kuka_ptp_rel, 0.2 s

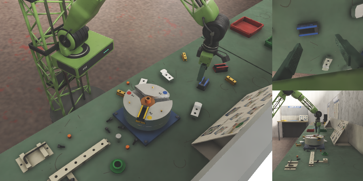R joints -4 31 101 0 48 -3, 828 57 97, 0 0 -100, 12 -99 0, 82. Torso joints 567. Base. Camera 1010 -822 838, -36 59 -72, 84 54 2

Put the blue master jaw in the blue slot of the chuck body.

PTP_REL {A1 -1.25, A2 1.87, A3 -0.41, A4 -0.05, A5 -1.34, A6 5.69}
SET_base({forward 0.1, left 0.3, turn_left 0.03})
